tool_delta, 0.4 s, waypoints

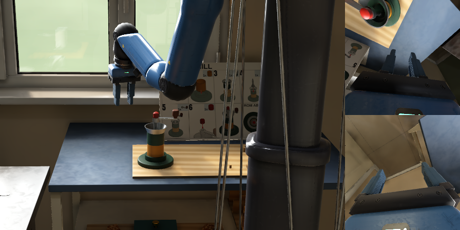R 750 543 1754, 0 100 0, -97 0 23, 94. L -150 539 1805, -5 99 13, -92 0 -40, 36. Base. Camera 1513, 1 31 95, 100 -2 0

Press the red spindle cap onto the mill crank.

R500499500 L494508502499500500500 B500500500
